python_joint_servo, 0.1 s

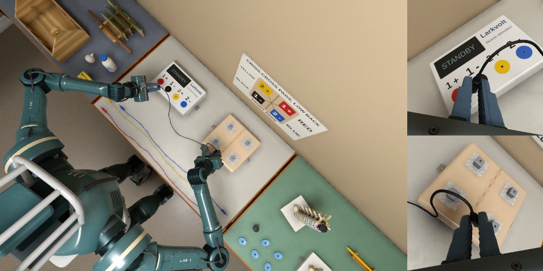R joints 50 51 -63 119 -146 76 9, 504 -200 159, 61 4 -79, 64 -60 47, 11. L joints 59 61 -77 116 -145 50 19, 532 221 163, 70 -20 -68, -60 -69 -41, 10. Torso joints 449. Base. Camera 410 -205 1177, 11 10 -99, 70 -71 0
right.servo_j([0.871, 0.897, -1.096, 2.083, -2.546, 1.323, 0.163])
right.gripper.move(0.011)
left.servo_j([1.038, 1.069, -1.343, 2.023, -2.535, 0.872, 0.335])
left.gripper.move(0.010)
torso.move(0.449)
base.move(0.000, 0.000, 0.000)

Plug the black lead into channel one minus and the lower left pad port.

right.servo_j([0.801, 0.902, -1.023, 2.076, -2.505, 1.133, 0.252])
right.gripper.move(0.000)
left.servo_j([0.965, 1.101, -1.296, 1.978, -2.483, 0.618, 0.393])
left.gripper.move(0.000)
